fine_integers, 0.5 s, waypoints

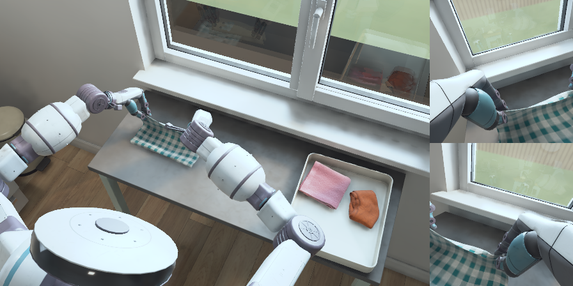R 811 213 77, 11 34 -93, 99 -1 11, 0, tips 21 43 153, 30 61 155, 6 59 154. L 815 430 79, 11 -34 -93, -99 0 -11, 0, tips 21 -47 154, 31 -62 155, 6 -61 154. Base. Camera -31 -322 1315, 53 29 -80, 42 -91 -4
81066,21269,7660,-20661,-20891,-4861,0,2072,4340,15295,2988,6142,15453,562,5860,15359,81516,42978,7865,20576,-20972,4812,0,2068,-4690,15398,3069,-6196,15471,552,-6056,15399,0,0,0

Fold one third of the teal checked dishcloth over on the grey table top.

75427,21491,5651,-20999,-22543,-8397,0,2269,5558,14863,2872,5074,15055,576,5571,15240,75258,43220,5797,20951,-22451,8512,0,2275,-6421,14793,2872,-5028,14985,652,-5756,15199,6,-2,0
